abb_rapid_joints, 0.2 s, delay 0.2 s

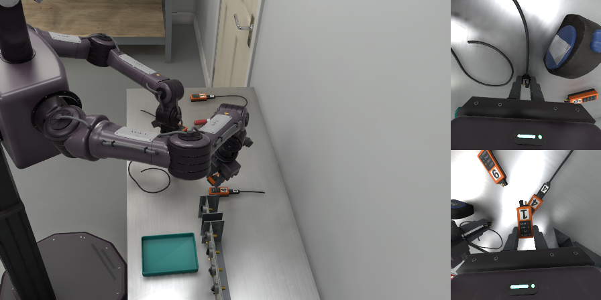R joints 111 59 -128 96 -68 19 -60, 460 -324 93, -10 17 -98, 9 -98 -17, 29. L joints 70 -4 -88 72 -71 -15 67, 423 -170 24, -1 -27 -96, 100 -4 0, 17. Torso joints 770. Base. Camera -180 -1011 1182, 49 50 -71, 78 -62 10
T_ROB_R: MoveAbsJ [111.1,59.1,-127.8,96.5,-68.5,19.3,-60.2], vmax, fine, tool0;
T_ROB_R: g_MoveTo 28.8;
T_ROB_L: MoveAbsJ [69.7,-3.7,-87.9,71.6,-70.8,-14.9,67.4], vmax, fine, tool0;
T_ROB_L: g_MoveTo 17.0;
Set_torso [770.4];
Set_base [0.0,0.0,0.0];

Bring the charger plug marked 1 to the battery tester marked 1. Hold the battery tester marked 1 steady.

T_ROB_R: MoveAbsJ [109.0,63.4,-124.7,100.4,-67.4,17.4,-76.5], vmax, fine, tool0;
T_ROB_R: g_MoveTo 0.0;
T_ROB_L: g_MoveTo 0.0;
Set_base [-0.1,-0.1,0.0];
